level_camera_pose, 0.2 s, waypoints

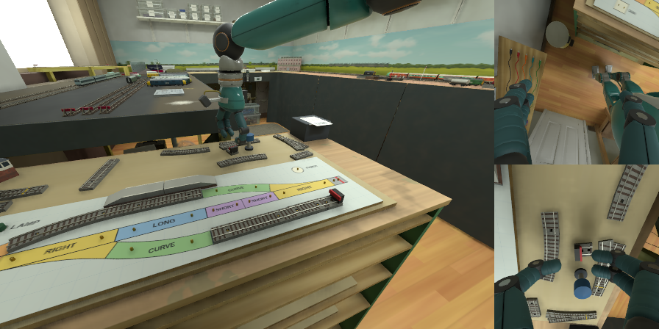R -41 195 489, 0 100 2, -55 -2 84, 40, tips 0 -29 129, 12 28 131, -12 28 130. L -388 -89 -228, 0 100 0, 79 0 61, 126, tips 0 75 145, 12 -74 147, -12 -74 147. Base. Head -43 30. Camera 253, 0 49 87, 100 0 0
R490549372500600502445498584040t500500500i500500500m500500500 L403478193500600500579500561126t500500500i500500500m500500500 B500500500 E500500

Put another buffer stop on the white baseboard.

R490549373500600503445497584034t500506500i500496500m500496500 L403478193501600500578499562126 E501500
